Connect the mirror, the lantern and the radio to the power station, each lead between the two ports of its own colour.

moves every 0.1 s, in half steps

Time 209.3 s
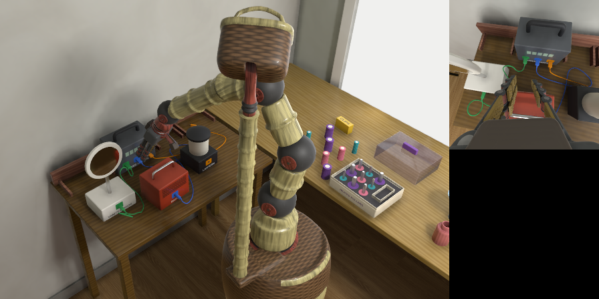C541 R432810610461587529559500580036e532691542

R548508609522494496500
R550514607519494493500
R552516607516494489500
R552520607514496485500
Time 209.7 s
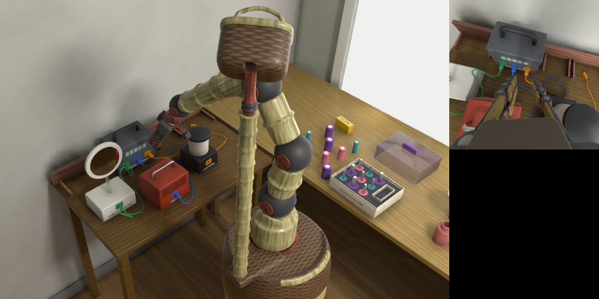C541 R441812631463585538555487583036e531692548

R552524607511496484500
R549528605509496480500
R549530605506498479500
R549534603506498477500
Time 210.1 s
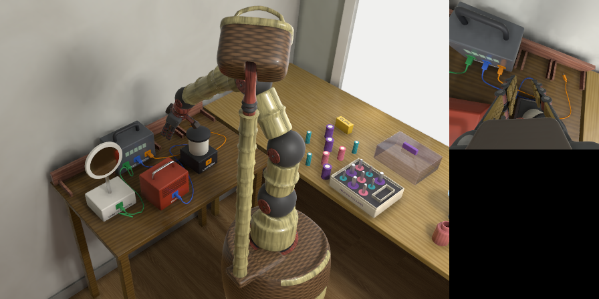C541 R451818653473587541550476583036e525696559

R549536603504498475500
R549540601503498473500
R549542601501500473500
R548546597501500471500
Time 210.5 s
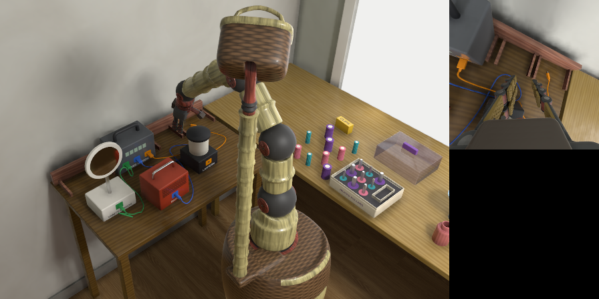C541 R461826673488590542543467584036e518703574

R546546597501500471500
R544550596501498471500
R543554594501498471500
R539560582503496473500
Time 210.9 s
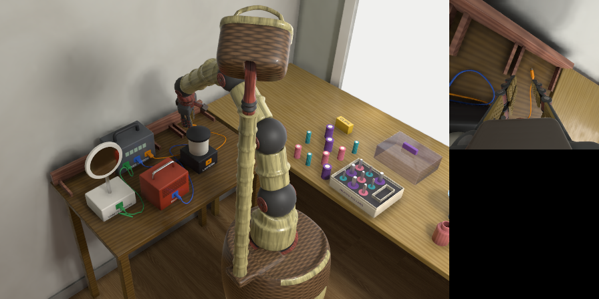C541 R469836692505591541534460585036e512714590

R532560567506496477500
R519540537505496485500
R508514513
hold
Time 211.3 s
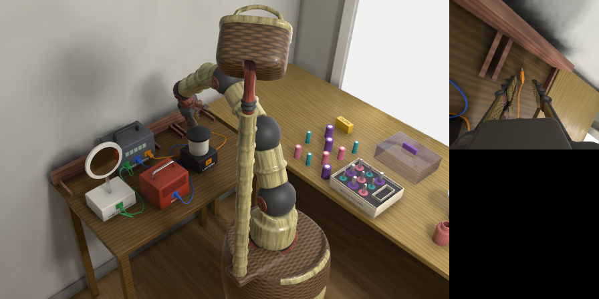C541 R474845702514589543528455585036e508722598

hold
hold
hold
R500500500
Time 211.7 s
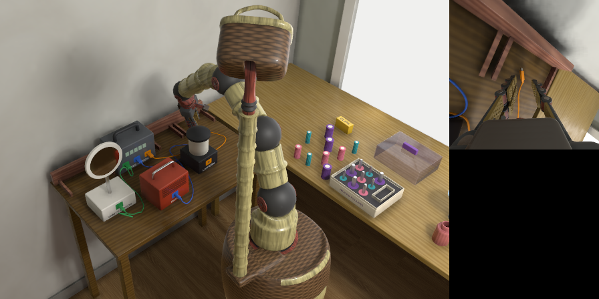C541 R474845702514589543528455585036e508722598

R500500500
hold
hold
hold
R504502491498494500478
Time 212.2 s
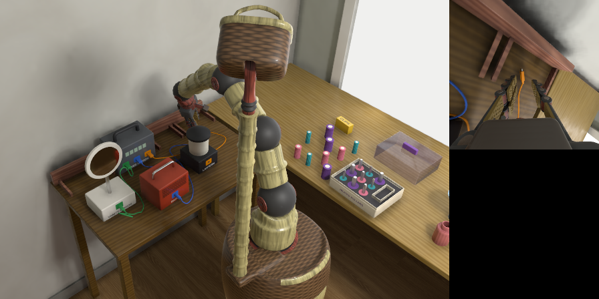C541 R473845702514589543528455585036e508722598

R508508486498488502500
R507512493498490502500
R502510502
R499510506
